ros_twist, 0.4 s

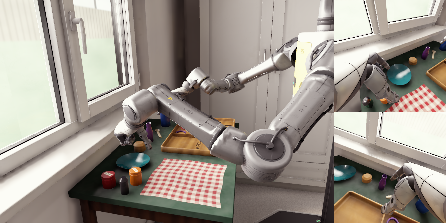R 679 -34 884, 14 34 -93, 99 0 15, 56, tips 11 2 135, 16 102 137, 7 47 79, -11 44 71. L 694 329 888, -13 -47 -88, -97 22 3, 56, tips 11 -2 135, 16 -102 137, 7 -47 79, -11 -43 71. Base. Camera 358 1071 1242, 27 -92 -29, -96 -27 -5

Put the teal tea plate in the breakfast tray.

right_twist: {linear: {x: 0.058, y: 0.212, z: -0.052}, angular: {x: 0.33, y: 0.15, z: -0.39}}
right_gripper: {position: 0.066}
right_thumb: {thumb_x: 0.000, thumb_y: 0.000, thumb_z: 0.000}
right_index: {index_x: 0.000, index_y: 0.000, index_z: 0.000}
right_middle: {middle_x: 0.000, middle_y: 0.000, middle_z: 0.000}
right_ring: {ring_x: 0.000, ring_y: 0.000, ring_z: 0.000}
left_twist: {linear: {x: 0.150, y: -0.059, z: -0.154}, angular: {x: -0.32, y: 0.10, z: -0.14}}
left_gripper: {position: 0.066}
left_thumb: {thumb_x: 0.000, thumb_y: 0.000, thumb_z: 0.000}
left_index: {index_x: 0.000, index_y: 0.000, index_z: 0.000}
left_middle: {middle_x: 0.000, middle_y: 0.000, middle_z: 0.004}
left_ring: {ring_x: 0.000, ring_y: 0.000, ring_z: 0.000}
cmd_vel: {linear: {x: 0.000, y: 0.000}, angular: {z: 0.000}}
